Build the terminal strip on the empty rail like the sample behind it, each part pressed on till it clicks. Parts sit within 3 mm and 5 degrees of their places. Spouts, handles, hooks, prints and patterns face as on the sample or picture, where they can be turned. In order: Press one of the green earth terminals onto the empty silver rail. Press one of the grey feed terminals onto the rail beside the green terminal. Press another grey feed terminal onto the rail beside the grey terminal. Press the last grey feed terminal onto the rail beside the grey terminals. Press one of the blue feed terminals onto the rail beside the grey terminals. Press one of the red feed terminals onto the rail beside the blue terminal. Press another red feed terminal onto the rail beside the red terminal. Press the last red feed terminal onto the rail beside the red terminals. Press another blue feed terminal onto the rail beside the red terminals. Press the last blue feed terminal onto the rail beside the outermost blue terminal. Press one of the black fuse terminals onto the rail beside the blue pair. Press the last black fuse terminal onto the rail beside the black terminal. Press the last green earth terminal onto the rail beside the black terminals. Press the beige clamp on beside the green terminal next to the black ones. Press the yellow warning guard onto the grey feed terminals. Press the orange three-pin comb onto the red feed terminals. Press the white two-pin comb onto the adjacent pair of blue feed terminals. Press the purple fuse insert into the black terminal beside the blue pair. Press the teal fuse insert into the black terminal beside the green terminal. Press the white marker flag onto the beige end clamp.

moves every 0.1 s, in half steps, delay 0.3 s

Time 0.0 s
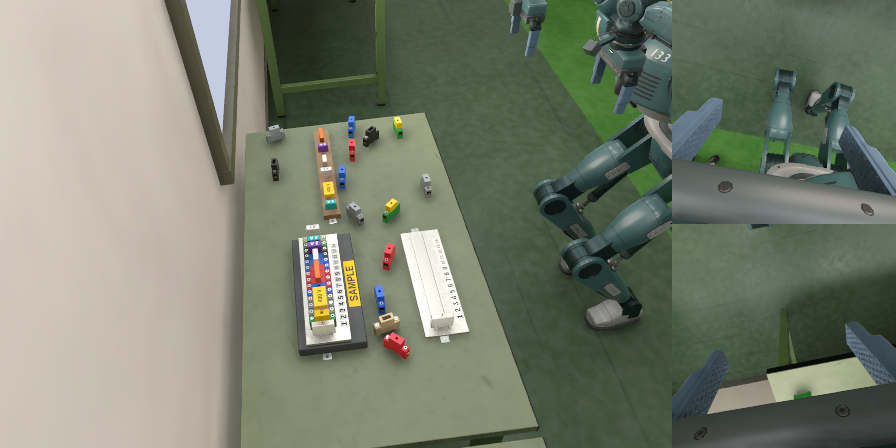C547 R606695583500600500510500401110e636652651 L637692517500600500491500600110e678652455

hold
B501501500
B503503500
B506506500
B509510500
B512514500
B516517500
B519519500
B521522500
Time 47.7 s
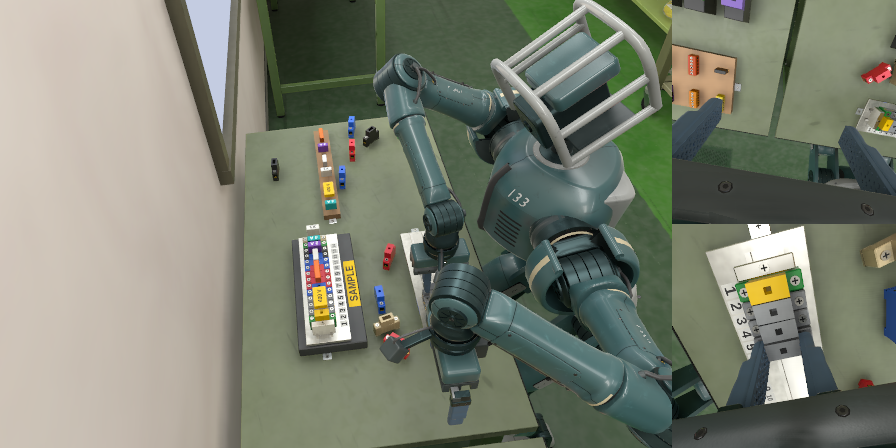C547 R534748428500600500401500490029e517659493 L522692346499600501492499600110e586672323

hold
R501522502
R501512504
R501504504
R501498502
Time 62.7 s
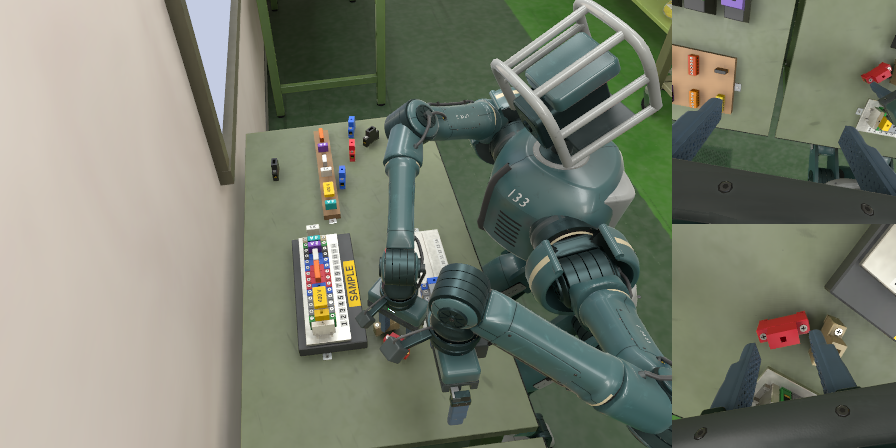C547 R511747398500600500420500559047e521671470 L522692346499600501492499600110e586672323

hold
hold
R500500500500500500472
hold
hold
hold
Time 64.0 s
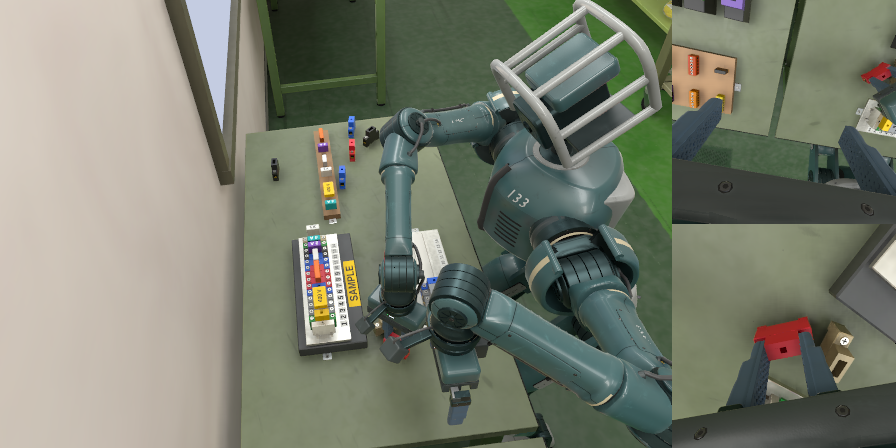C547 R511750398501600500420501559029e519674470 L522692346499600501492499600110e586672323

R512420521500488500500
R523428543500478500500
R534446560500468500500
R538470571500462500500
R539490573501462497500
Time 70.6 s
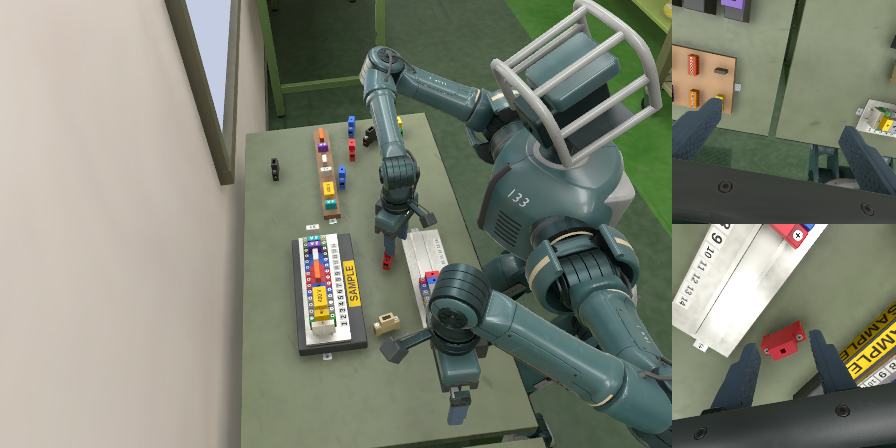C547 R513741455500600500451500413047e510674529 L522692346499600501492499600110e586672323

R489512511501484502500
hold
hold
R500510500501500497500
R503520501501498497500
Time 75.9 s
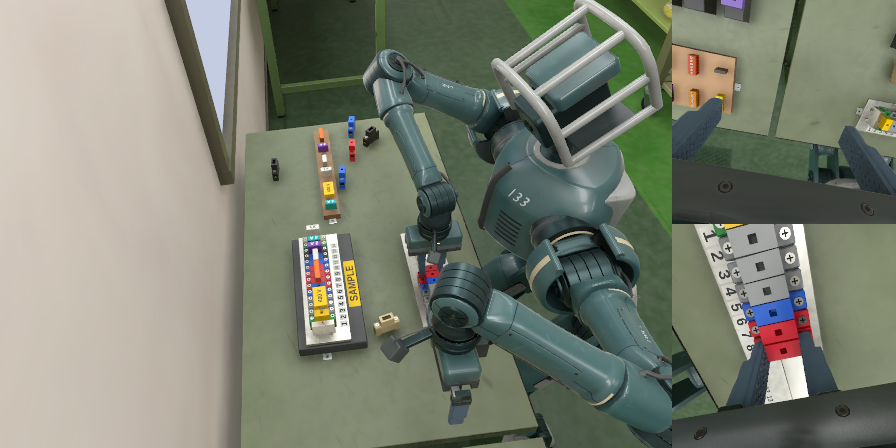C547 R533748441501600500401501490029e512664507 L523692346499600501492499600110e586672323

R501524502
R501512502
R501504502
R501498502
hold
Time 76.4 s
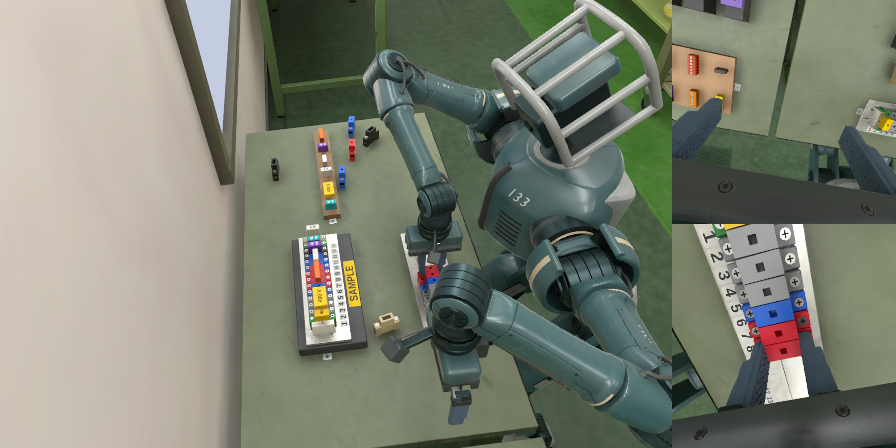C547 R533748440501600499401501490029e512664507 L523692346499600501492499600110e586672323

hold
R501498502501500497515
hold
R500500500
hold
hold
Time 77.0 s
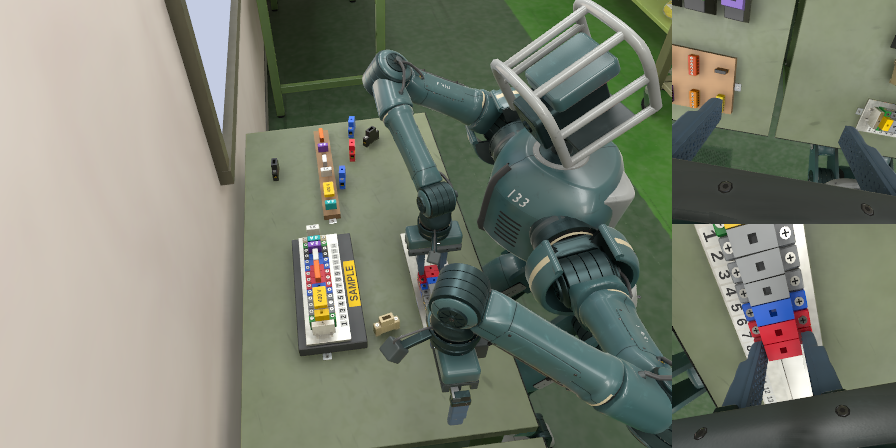C547 R533748441501600499401501490042e512664508 L522692346499600501492499600110e586672323

hold
R495484510500496500503
R490470525500490500500
R481472552500482500500e510490565
R472484577501472502500
R464494595501466502500
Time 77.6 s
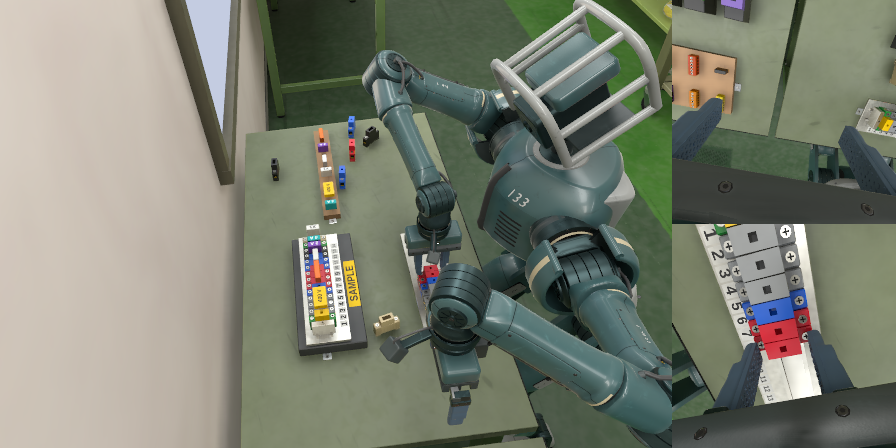C547 R532746442502600500401502488044e512664511 L522692346499600501492499600110e586672323

R461500605500464500500
R460502609502462499500
R460500607502460499500e542528615
R460500607502462499500
R460500607501462502500
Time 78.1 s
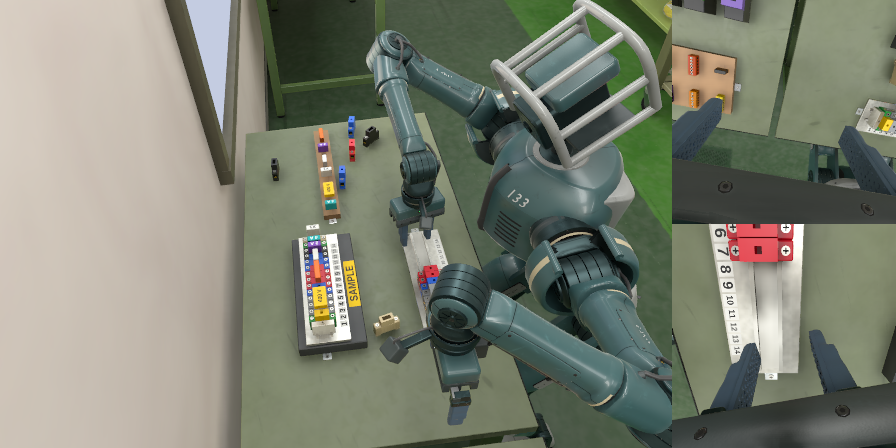C547 R524743465501600499408501461047e517668540 L522692346499600501492499600110e586672323

R460502607501460502500
R460502607503460501500
R460500607502462499500
R460500607502462499500e570538561
R460500607503462501500e569534551
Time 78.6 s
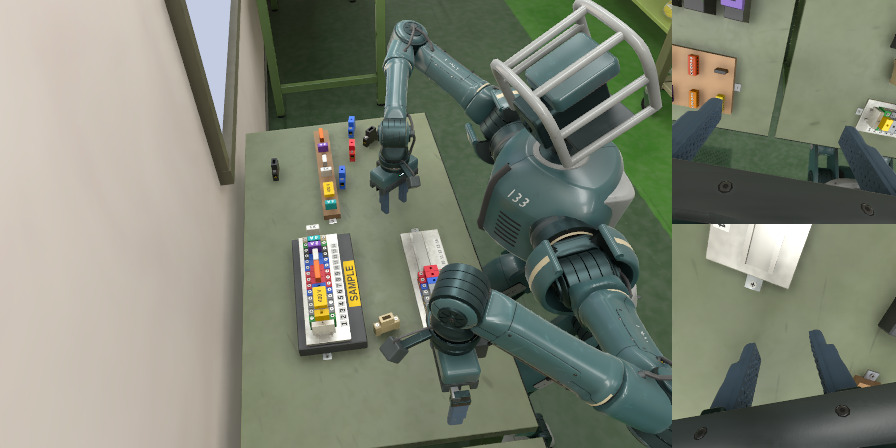C547 R513743493501600499428500431047e534680568 L522692346499600501492499600110e586672323

R460500607501462502500e562536538
R458500608500460500500e558534534
R458500608502460499500
R460500607503462501500
R460500603501464502500
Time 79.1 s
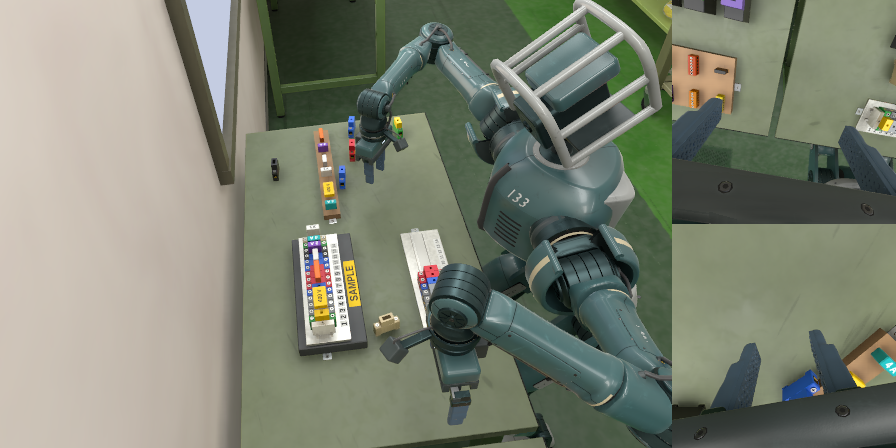C547 R503743521501600499456499410047e552690581 L522692346499600501492499600110e586672323

R470500578501472502500
R478502554503480501500
R476502554503478501500
R474504566500476500500
R484502547500484500500
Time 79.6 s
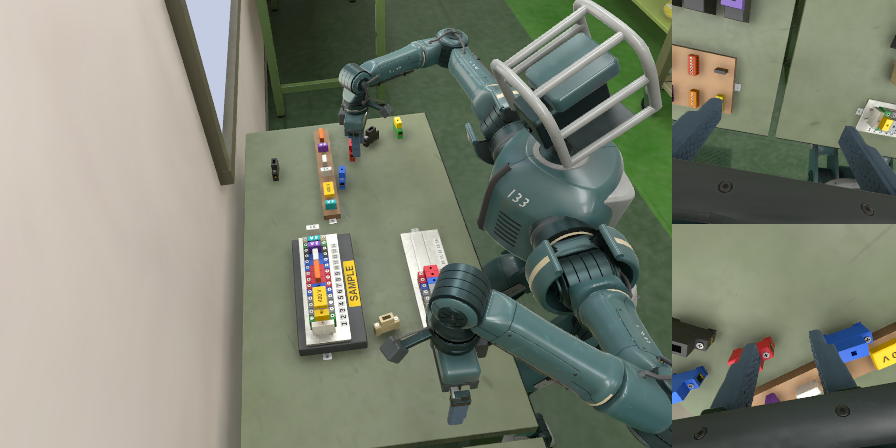C547 R494743546500600499485499401047e559695584 L522692346499600501492499600110e586672323

R494500517
hold
R499500498
hold
hold
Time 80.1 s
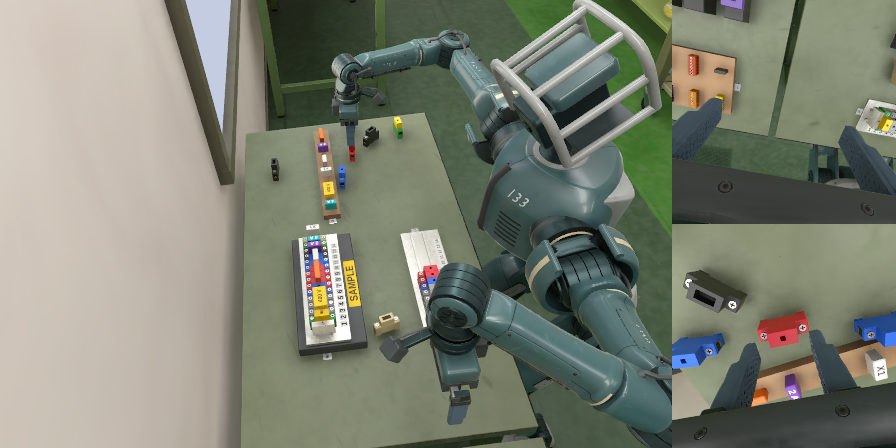C547 R490743556500600499498499400047e560696584 L522692346499600501492499600110e586672323

hold
R499500498
hold
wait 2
R498510501
R499520503
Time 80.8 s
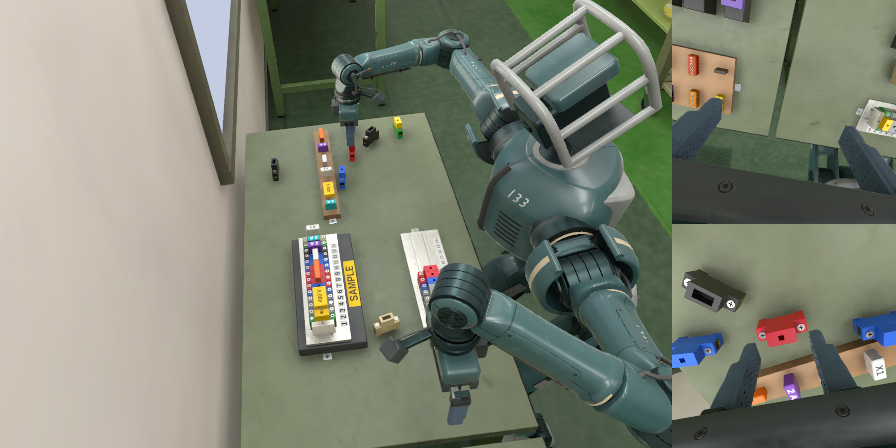C547 R490744556500600500498500400047e559696584 L522692346499600501492499600110e586672323

R499530503
R501534502
R500524500
hold
hold
hold
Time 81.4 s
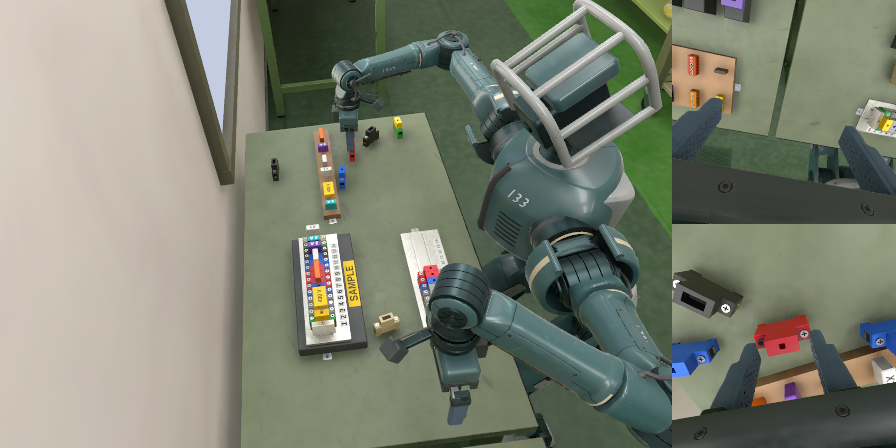C547 R490750556500600500498500400047e560697584 L522692346499600501492499600110e586672323

R500500500500500500472
hold
hold
hold
hold
hold
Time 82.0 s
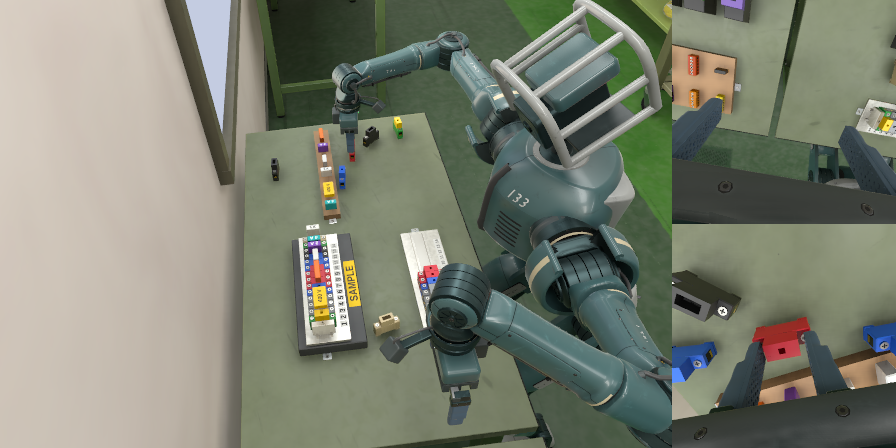C547 R490750556500600500498500400030e560697584 L522692346499600501492499600110e586672323

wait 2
R501480497500502500500
R505460490500504500500
R512446465500512500500
R521446443500522500500
R529456420500530500500e486474492
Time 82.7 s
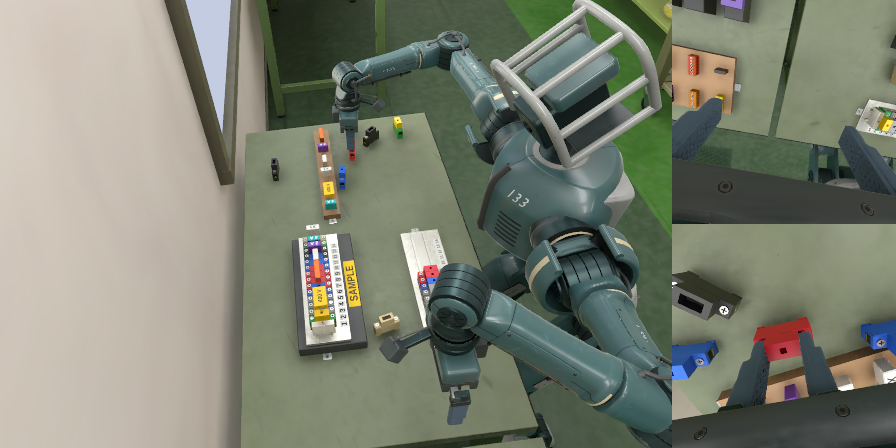C547 R490746555500600500496500400029e560696584 L522692346499600501492499600110e586672323

R535470407500534500500e479476491
R539480400500538500500e474476488
R539490400499538498500e466476485
R539494400499538498500e461472481
R539498400497538499500e456468474
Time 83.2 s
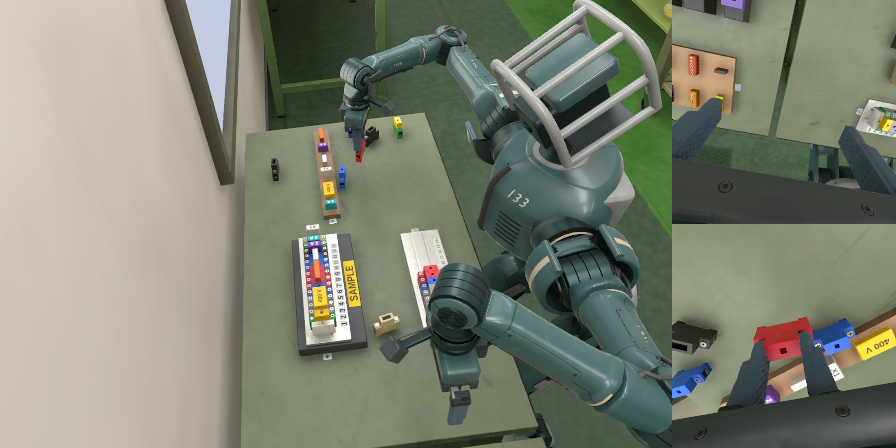C547 R498736535500600501470500405029e555691582 L522692346499600501492499600110e586672323

R539500400498538501500e451462467
R538500398498538501500e446458459
R538500398498538501500e440456450
R538500398497538499500e439454440
R538500398497538499500e437452430
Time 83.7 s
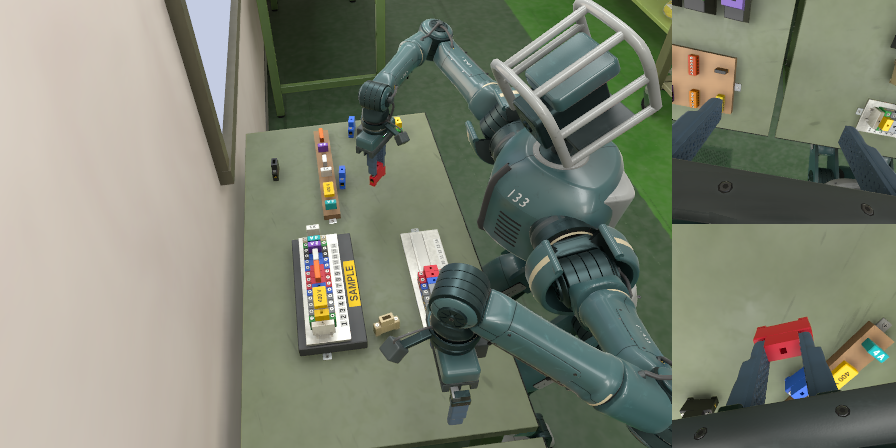C547 R508736508500600501439501421029e543681575 L522692346499600501492499600110e586672323

R538500398498538501500e440452420
R537500396498538501500e442452411
R538502398497538499500e448456402
R537504396497538499500e454458396
R538506398497538499500e462464390
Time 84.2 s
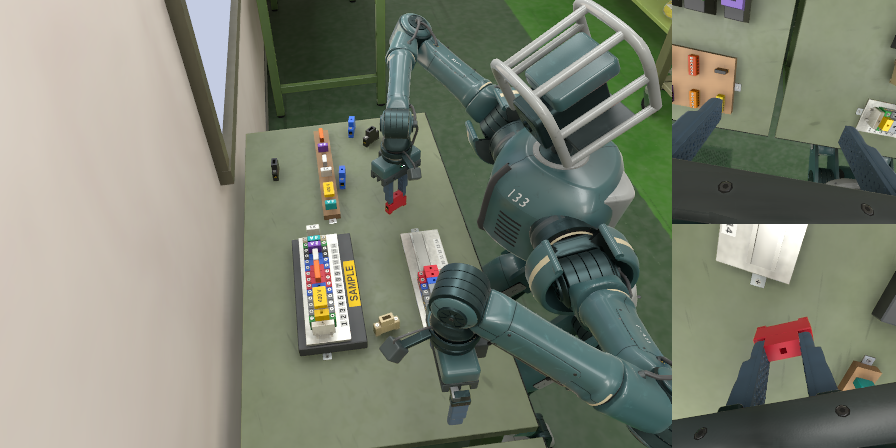C547 R518736482500600501416501446029e527669555 L522692346499600501492499600110e586672323

R539510395498538501500e469468385
R538514402498536501500e479474388
R526514428497526499500e488484417
R514512454497516499500e494494451
R511526466497512499500
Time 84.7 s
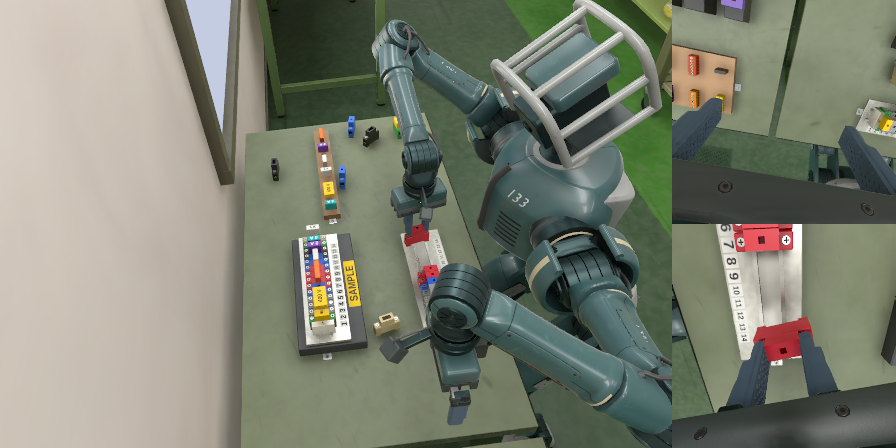C547 R529738456501600501403501478029e517659526 L522692346500600501492499600110e586672323

R512538465498512501500
R509528477498508501500
R503512490
hold
hold
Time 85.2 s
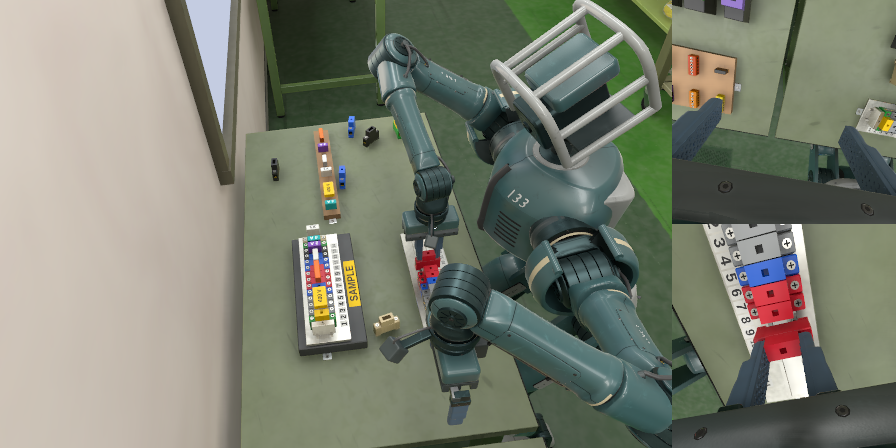C547 R532745447501600500401501490029e515659513 L522692346499600501492499600110e586672323

R500504496
R501510491
R500514494
R499514498
R500518500
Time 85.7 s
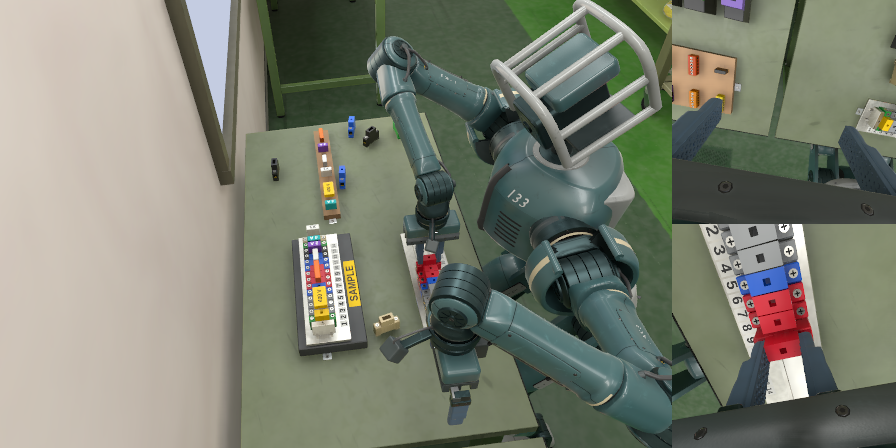C547 R532746445501600500401501489029e515660512 L522692346499600501492499600110e586672323

R500522500
R500526500
R500534500
R501534502
R501532502
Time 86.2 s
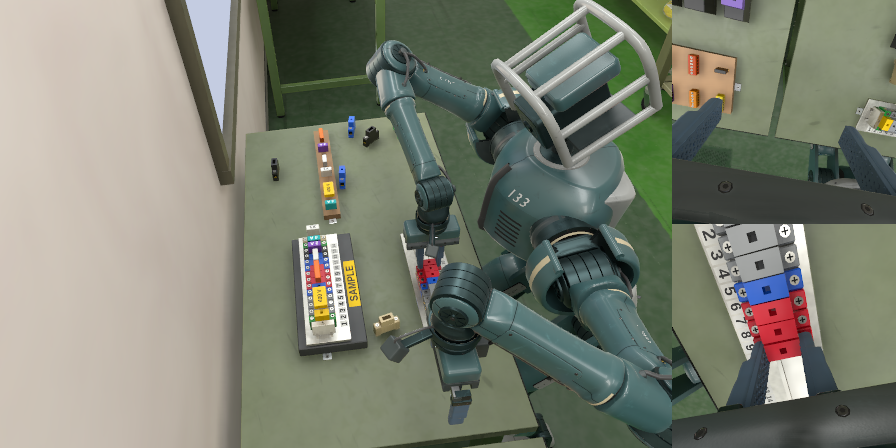C547 R532748445501600499401501490029e514661511 L523692346499600501492499600110e586672323

R499522503
R499512503
R499504503
R499498503
R499496503
hold
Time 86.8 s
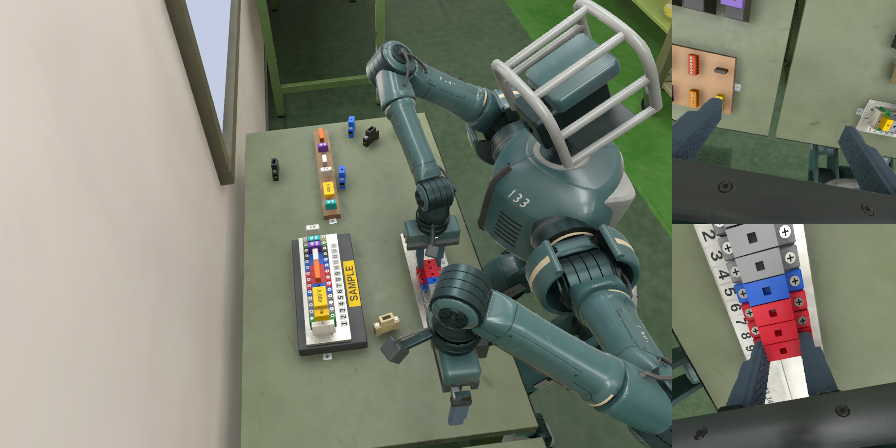C547 R532748445501600499401501490029e514661511 L522692346499600501492499600110e586672323

hold
R499498503502500499515
hold
hold
hold
hold
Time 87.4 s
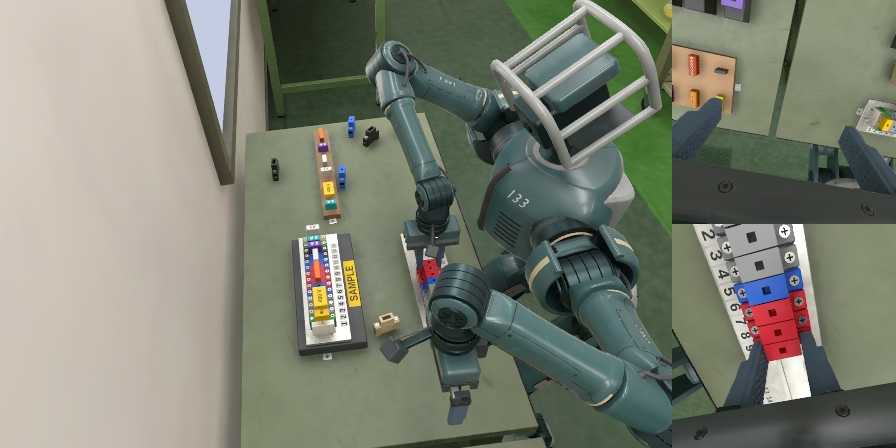C547 R532748445501600500401501490041e514661511 L522692346499600501492499600110e586672323

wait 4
R502502499
hold
hold
hold
R497482508500496500503
R491466516500492500500
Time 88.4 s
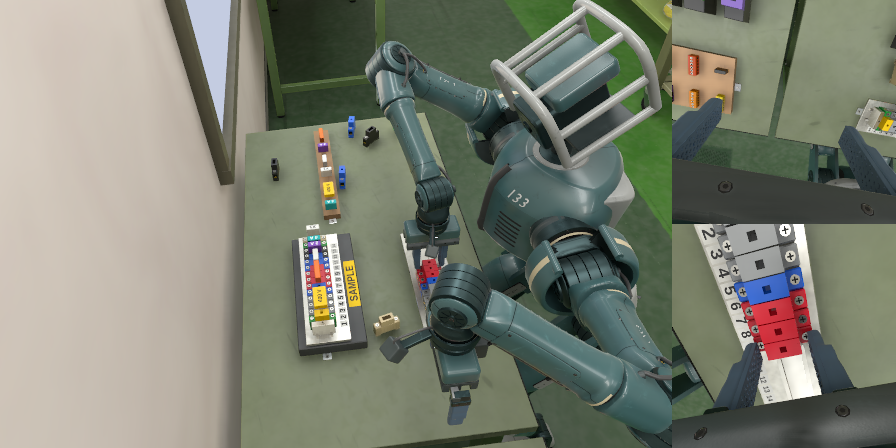C547 R532748445501600500401501490044e514661511 L522692346499600501492499600110e586672323

R478470536500484500500
R466484556500474500500e506506571
R459494571500466500500e507514585
R456498575500462500500
R455502577502462499500
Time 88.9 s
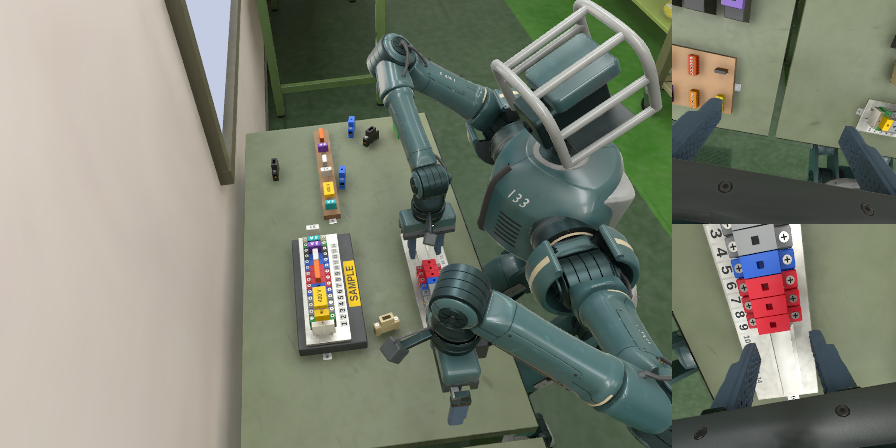C547 R528743452501600500402501478047e515661522 L522692346499600501492499600110e586672323

R453502578502462499500
R453500578501462502500
R455500577501462502500
R455500577502462499500e535526570
R455500577502462499500e538524565
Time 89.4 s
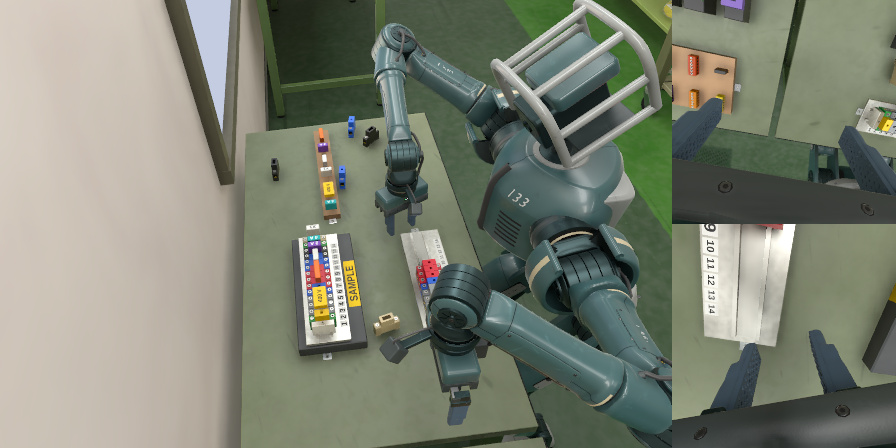C547 R516742473501600500416500446047e520669545 L522692346499600501492499600110e586672323

R455500577500462500500e538528560
R455500577501462502500e538528556
R453500578503462501500e536530548
R455500577502462499500e535526542
R455500577500462500500e536522538
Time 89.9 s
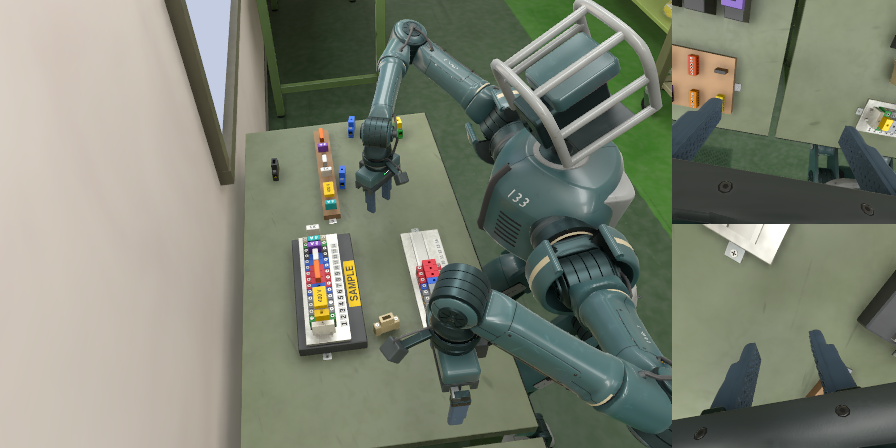C547 R504742493501600500439500421047e530676563 L522692346499600501492499600110e586672323

R453500578500462500500
R453500578501460502500
R456502575503462501500
R468502555502472499500
R476502539500480500500
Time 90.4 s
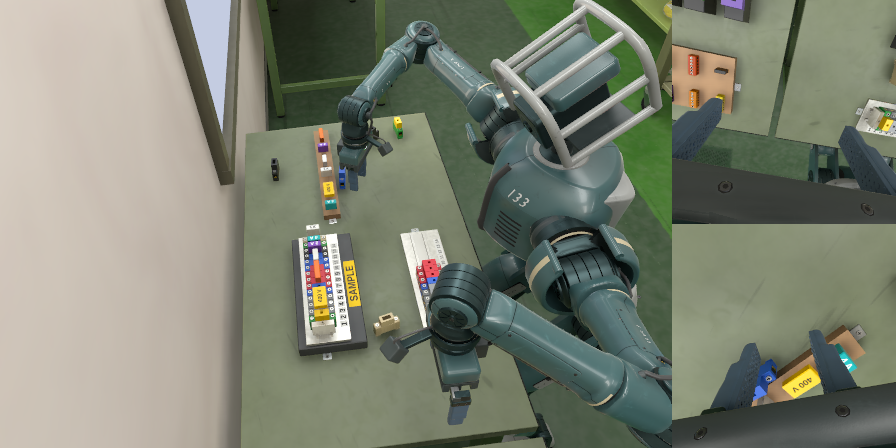C547 R490743516500600500473500404047e539683572 L522692346499600501492499600110e586672323

R476502539500480500500
R473502547500476500500
R481502533500484500500
hold
hold
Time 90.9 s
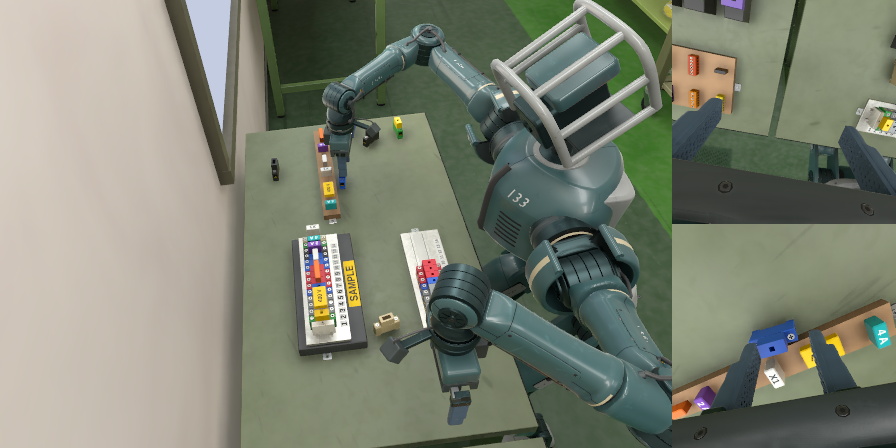C547 R484743527500600500492500400047e541686575 L522692346499600501492499600110e586672323

hold
hold
hold
R500510500501498502500
R499520498
R500532500
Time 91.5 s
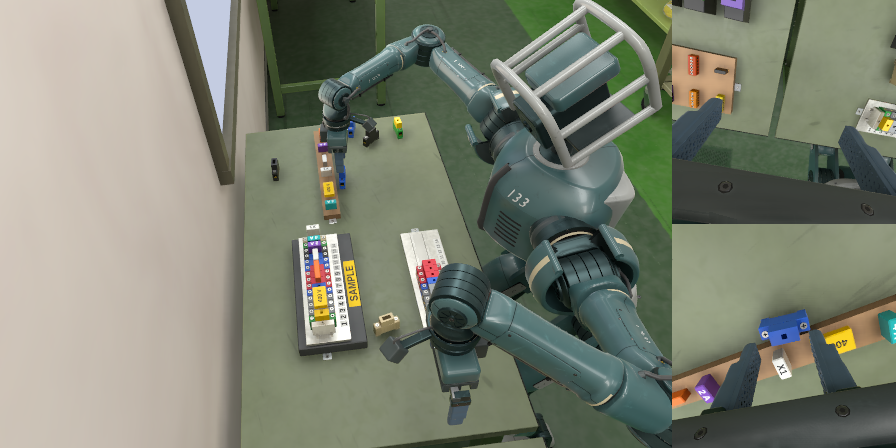C547 R483743528500600500495500400047e542687575 L522692346499600501492499600110e586672323

R500534500
R500524500e497498497
Re499494498
hold
hold
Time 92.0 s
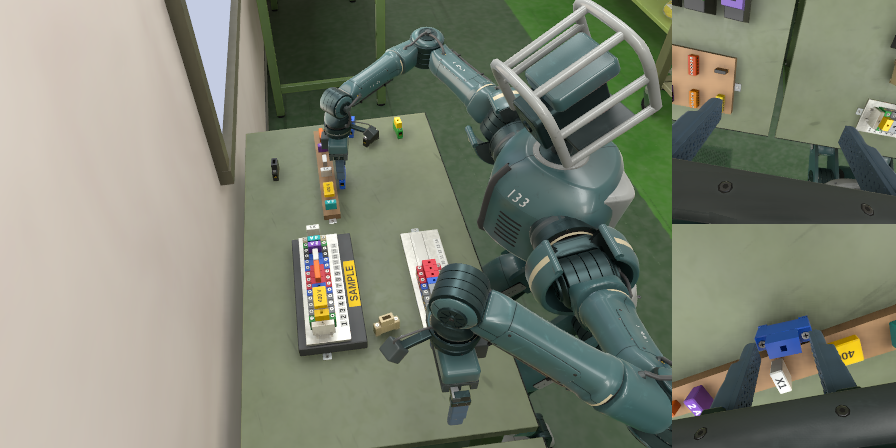C547 R483750528500600500495500400047e541688575 L522692346499600501492499600110e586672323

R500500500500500500472
hold
hold
hold
hold
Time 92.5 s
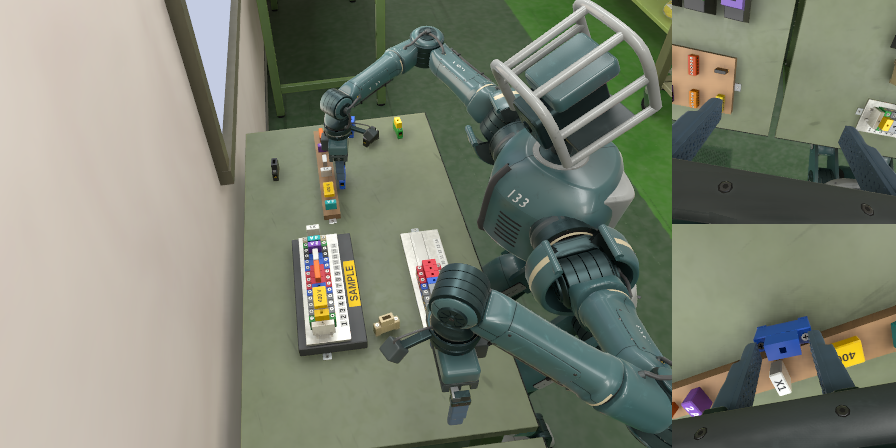C547 R483750528500600500496500400036e541688575 L522692346499600501492499600110e586672323

hold
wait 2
R503482497
R505462492500504500500
R516448475500514500500
R528448455500524500500
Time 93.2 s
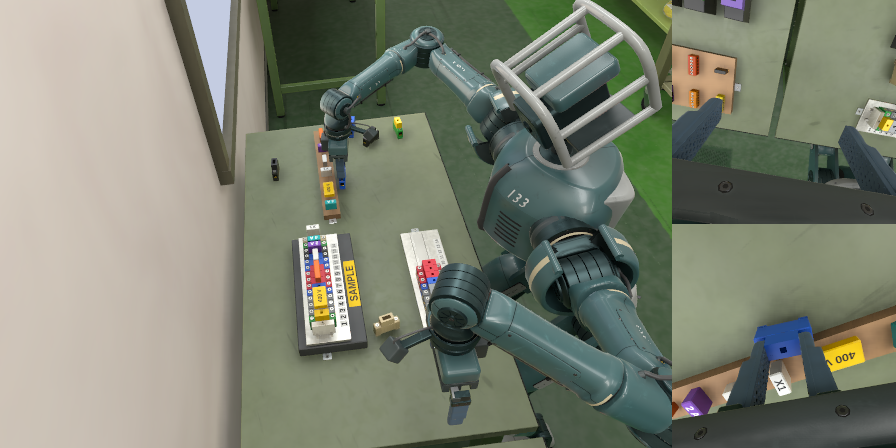C547 R483749528500600500496500400029e541687575 L522692346499600501492499600110e586672323

R537458441500530500500
R541472433500534500500
R544482430499536498500e481472479
R545488432499538498500
R545490432500538500500
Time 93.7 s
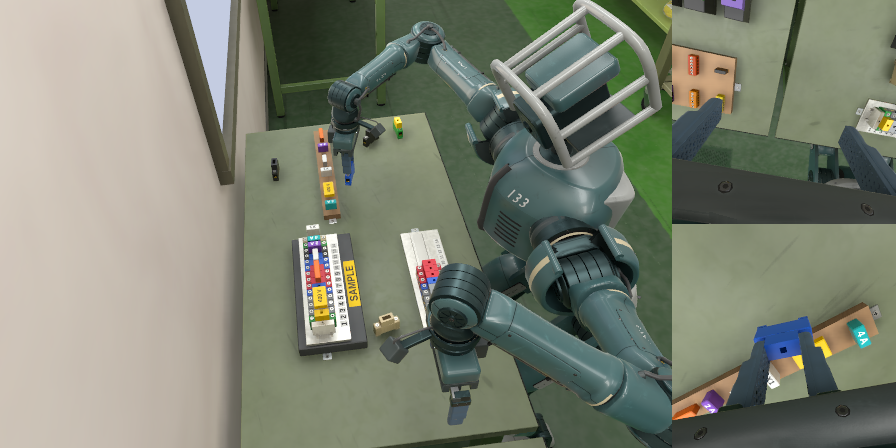C547 R491737516499600501474500403029e540683573 L522692346499600501492499600110e586672323

R542494430500536500500
R542496430498536501500
R544498430498538501500e473470463
R545498432500538500500e472464455
R542500430499536498500e470464449
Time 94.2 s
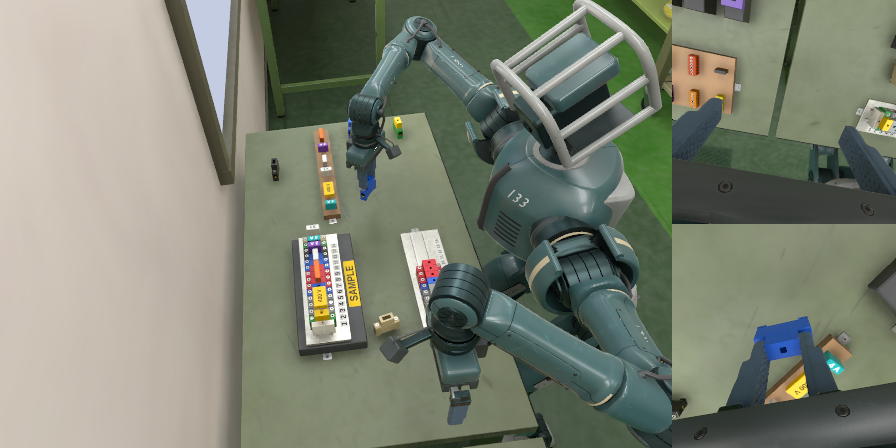C547 R502735498500600501444501417029e533676566 L522692346499600501492499600110e586672323

R542502430497536499500
R545500432498538501500
R545500432500538500500
R542502430500536500500
R544506430498536501500e480466426
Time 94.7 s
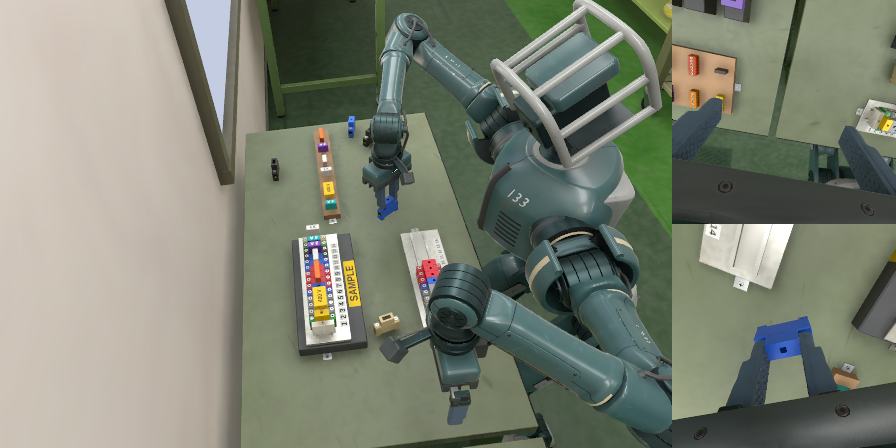C547 R514735480500600501419501441029e525667552 L522692346499600501492499600110e586672323

R544508430497536499500e486466424
R545510432499538498500
R542514435500536500500
R529512453498526501500
R518512469498516501500
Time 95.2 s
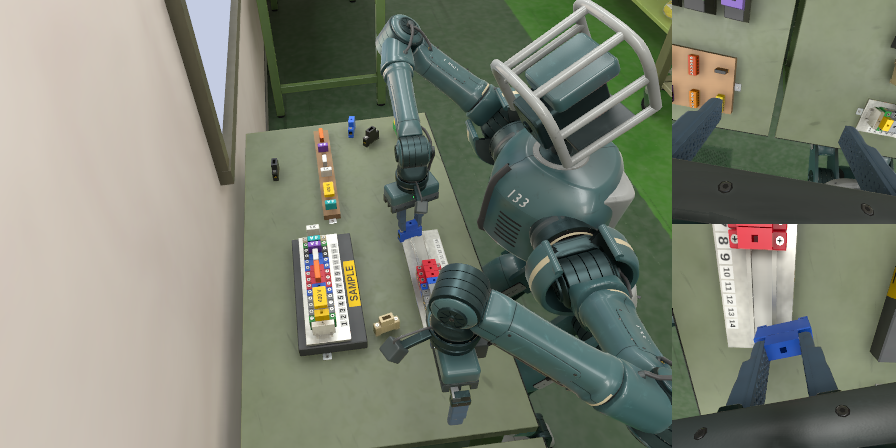C547 R525737461501600501404502471029e520658532 L522692346499600501492499600110e586672323

R514524475497512499500
R516538475500514500500
R511530483
R504510494
hold
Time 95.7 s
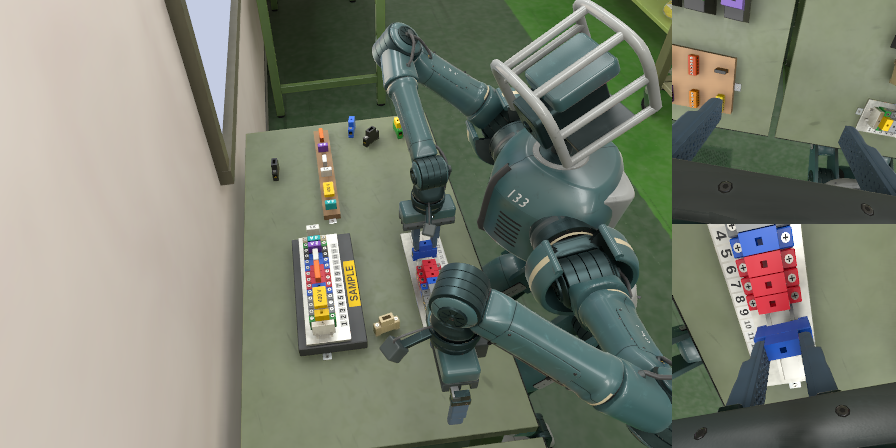C547 R531743452501600500401501488029e517657518 L522692346499600501492499600110e586672323

hold
hold
hold
R500504494
R500510489
R501514491
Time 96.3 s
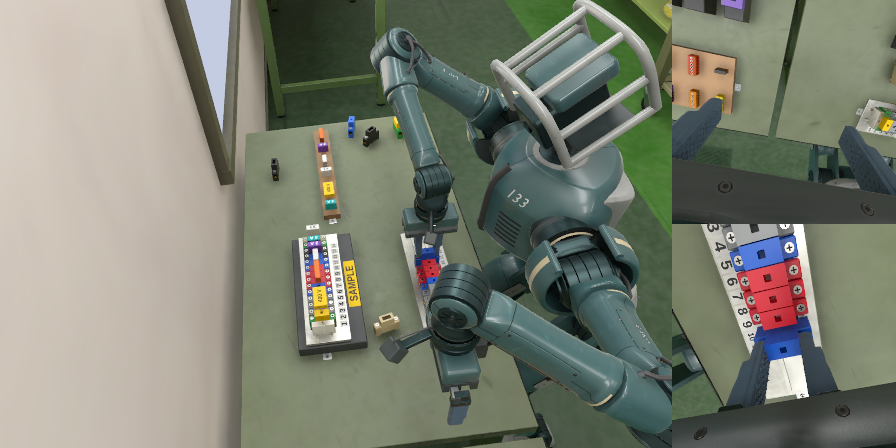C547 R532745451501600500401501489029e517657517 L522692346499600501492499600110e586672323

R500514496
R499516498
R501522502
R501526502
R501532502
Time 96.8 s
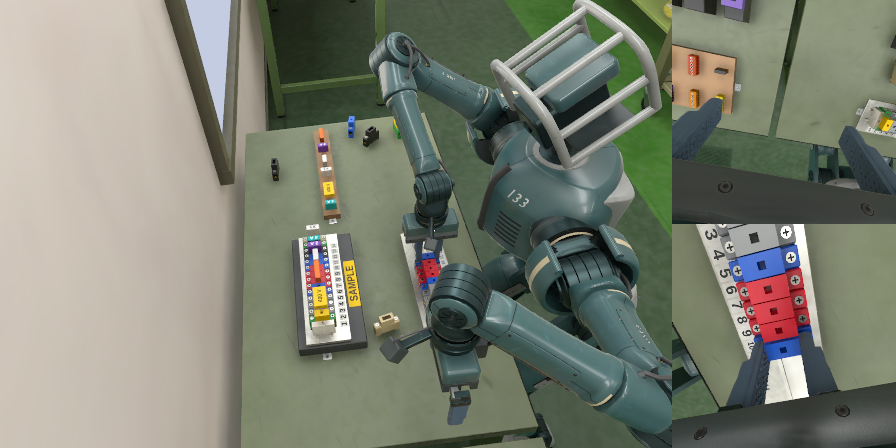C547 R532748449501600500401501489029e516658514 L522692346499600501492499600110e586672323

R501534502
R501532502
R501522502501500497500
R501510502e500498496
R501502502
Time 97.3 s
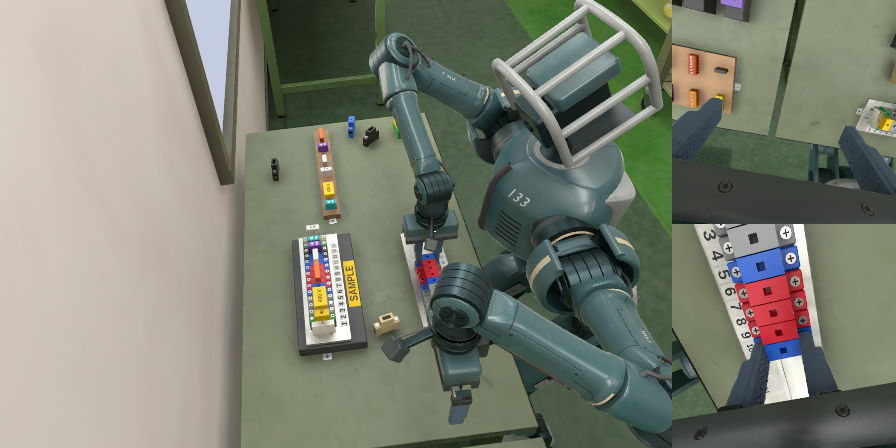C547 R532748449500600500401500489029e516658514 L523692346499600501492499600110e586672323

R501496502
hold
hold
R501498502502500499515
hold
R501500502
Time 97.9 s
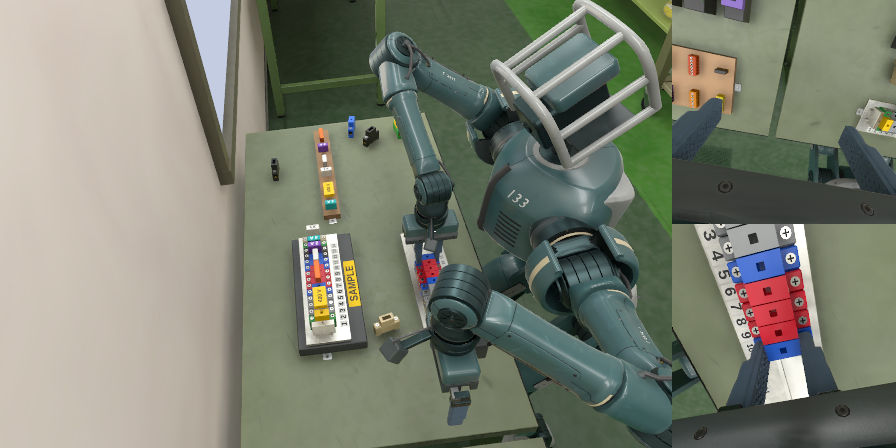C547 R532748449500600500401500489029e516658514 L522692346499600501492499600110e586672323

hold
hold
hold
hold
hold
R497486510500498500503
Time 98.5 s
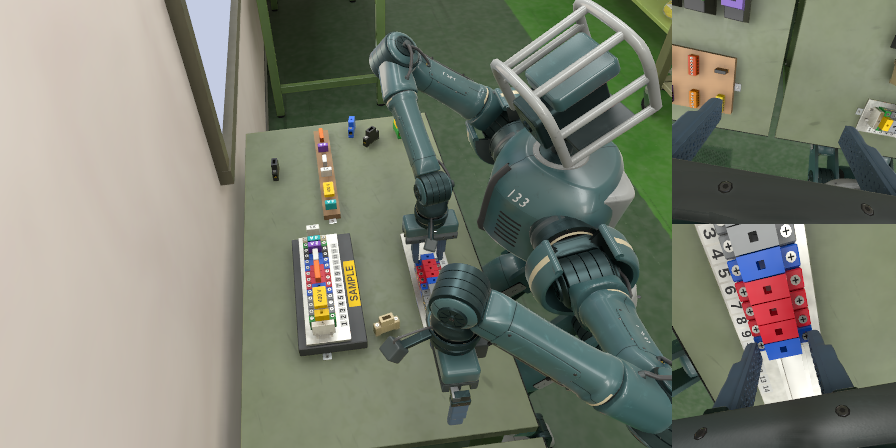C547 R532748449501600500401501489044e516658514 L522692346499600501492499600110e586672323

R492474524500494500500
R483474551500486500500
R476484578499478498500
R472492594500474500500
R470496601500472500500
R467498605502470499500e542530615
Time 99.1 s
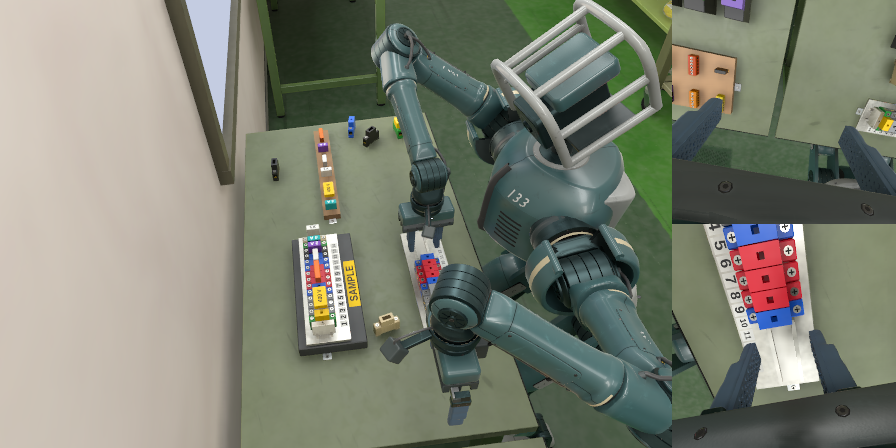C547 R529743459501600500402501480047e518658528 L522692346499600501492499600110e586672323

R467500605502470499500
R467500605503472501500
R467502605501472502500
R467502605502470499500
R465500605502470499500e575552578
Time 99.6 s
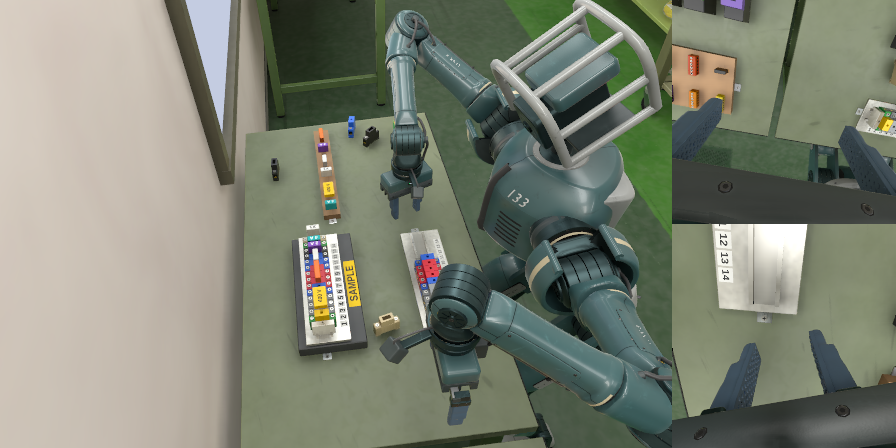C547 R520742486501600500411501455047e530668558 L522692346499600501492499600110e586672323

R465500605502472499500e575554568
R467500605503472501500e573556556
R466500607503470501500e568556545
R465500605502470499500e560552535
R465500605502472499500e552546525
